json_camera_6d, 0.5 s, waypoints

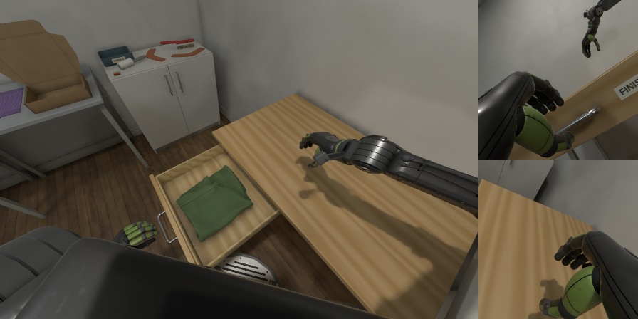R 235 -15 576, -11 44 89, -17 -89 42, 60, tips 15 9 124, 21 84 125, 4 85 126, -13 85 122, -27 87 109. L -312 277 600, 72 -12 69, -39 75 54, 40, tips 15 -19 124, 21 -74 125, 4 -74 125, -12 -76 122, -27 -78 109. Base. Head 13 53. Camera 1375, 0 -61 -79
{"right": {"position": [0.235, -0.015, 0.576], "rotation": [-0.980, 0.103, -0.170, -0.166, -0.893, 0.418], "gripper": 0.060, "thumb": [0.015, 0.009, 0.124], "index": [0.021, 0.084, 0.125], "middle": [0.004, 0.085, 0.126], "ring": [-0.013, 0.085, 0.122], "little": [-0.027, 0.087, 0.109]}, "left": {"position": [-0.312, 0.277, 0.600], "rotation": [0.576, 0.656, -0.487, -0.393, 0.745, 0.539], "gripper": 0.040, "thumb": [0.015, -0.019, 0.124], "index": [0.021, -0.074, 0.125], "middle": [0.004, -0.074, 0.125], "ring": [-0.012, -0.076, 0.122], "little": [-0.027, -0.078, 0.109]}, "base": [0.000, 0.000, 0.000], "head": [0.222, 0.919]}

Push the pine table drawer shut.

{"right": {"position": [0.234, -0.015, 0.577], "rotation": [-0.980, 0.103, -0.170, -0.166, -0.893, 0.418], "gripper": 0.060, "thumb": [0.015, 0.009, 0.124], "index": [0.021, 0.085, 0.125], "middle": [0.004, 0.085, 0.126], "ring": [-0.013, 0.085, 0.122], "little": [-0.027, 0.087, 0.109]}, "left": {"position": [-0.312, 0.278, 0.601], "rotation": [0.576, 0.656, -0.487, -0.394, 0.745, 0.538], "gripper": 0.040, "thumb": [0.015, -0.020, 0.124], "index": [0.021, -0.074, 0.125], "middle": [0.004, -0.074, 0.125], "ring": [-0.012, -0.075, 0.122], "little": [-0.027, -0.077, 0.109]}, "base": [0.000, 0.000, 0.000], "head": [0.221, 0.919]}
